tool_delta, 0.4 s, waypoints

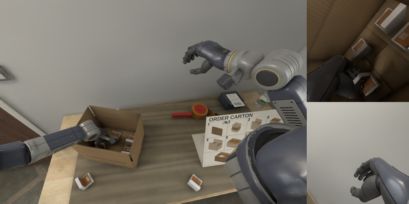R 129 286 406, -33 82 47, -47 -57 67, 25, tips 15 26 124, 21 67 126, 4 66 125, -13 67 121, -27 69 109. L -301 743 308, -31 90 -31, -17 -37 -91, 11, tips 15 -33 124, 21 -59 125, 4 -58 125, -12 -55 121, -27 -56 110. Base. Head -20 50. Camera 803, 0 77 64, 100 0 0

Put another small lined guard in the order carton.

R500500500500500500501t500499500i500500500m500500500r500500500l500500500 L500500500500500500510t500504500i500494500m500494500r500494500l500494500 B500500500 E499500
